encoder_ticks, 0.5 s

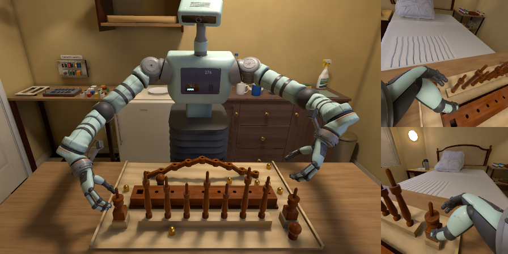R joints 45 48 -22 59 112 -59 20, 640 -297 115, 0 71 -71, 100 0 0, 50, tips 13 8 104, 20 71 105, 5 71 105. L joints 60 56 -35 67 122 -83 59, 609 252 209, -28 -71 -65, -92 1 38, 50, tips 12 -8 105, 20 -71 105, 6 -71 105. Torso joints 248. Base. Camera 1186 -63 611, -91 1 -42, 1 100 1
2564,2589,1797,2724,3326,1373,2276,50,13,8,104,20,71,105,5,71,105,2730,2686,1651,2814,3438,1109,2719,50,12,-8,105,20,-71,105,6,-71,105,248,0,0,2048

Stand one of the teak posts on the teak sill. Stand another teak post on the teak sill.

2564,2589,1797,2725,3327,1372,2276,51,13,7,104,20,71,105,5,71,105,2598,2606,1769,2727,3333,1329,2347,51,12,-8,104,20,-71,105,6,-71,105,248,0,0,2048
